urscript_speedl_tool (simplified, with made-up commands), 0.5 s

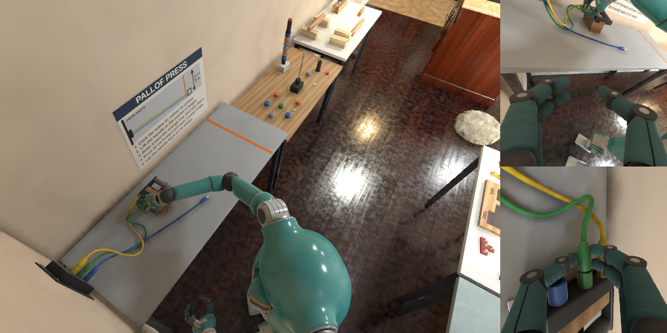R -485 1325 680, -68 72 13, -64 -67 38, 14, tips 0 -15 144, 12 16 146, -12 16 146. L -156 1242 215, -39 52 76, 75 -31 59, 40, tips 0 29 145, 12 -28 146, -12 -28 146. Base. Camera 1405, 4 81 58, 100 -4 0

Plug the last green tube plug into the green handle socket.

right: speedl(in_tool([-0.023, 0.000, -0.008, 0.00, 0.01, 0.00]), a=5)
right: rq_move(255)
right: set_thumb([0.000, 0.001, -0.001])
right: set_index([0.000, -0.002, 0.000])
right: set_middle([0.000, -0.002, 0.000])
left: speedl(in_tool([0.000, 0.000, 0.000, 0.00, 0.00, 0.00]), a=5)
left: rq_move(175)
left: set_thumb([0.000, 0.000, 0.000])
left: set_index([0.000, 0.000, 0.000])
left: set_middle([0.000, 0.000, 0.000])
set_base([0.000, 0.000, 0.002])
